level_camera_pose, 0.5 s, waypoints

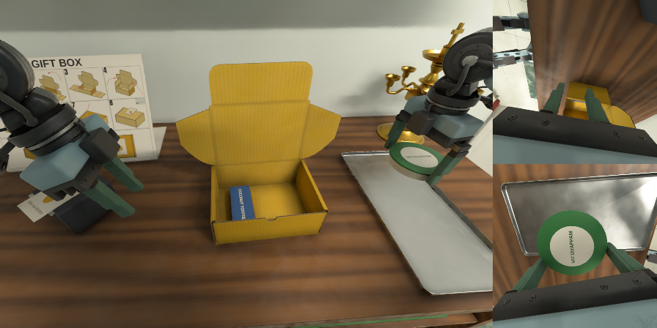R 357 299 356, 1 100 0, 22 0 -97, 109. L -188 266 223, 34 94 3, -10 0 100, 40. Base. Head -8 41. Camera 429, 0 66 75, 100 0 0
R589575339501600500522500403109 L453567306534594503490500600040 B500500500 E500500

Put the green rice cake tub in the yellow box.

R538573331500600500514500401105
